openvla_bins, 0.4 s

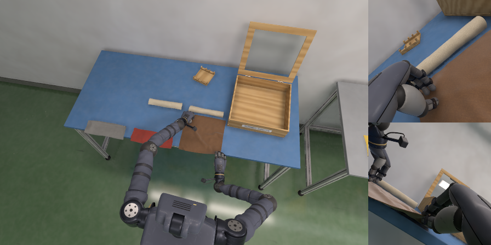R 220 209 1540, 8 -53 84, 0 -84 -54, 0, tips 16 41 125, 22 51 126, 4 48 126, -13 47 122, -27 48 109. L 55 -18 1673, 18 27 94, -38 91 -19, 12, tips 15 -33 125, 21 -60 125, 4 -59 125, -13 -60 122, -27 -62 109. Base. Camera 2341, -4 -47 -88

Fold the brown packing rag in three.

128 128 128 128 128 128 0 128 128 128 128 128 128 128 128 128 128 128 128 128 128 128 119 144 103 139 130 124 104 128 132 127 128 123 128 128 123 128 128 123 128 127 122 128 128 128 128
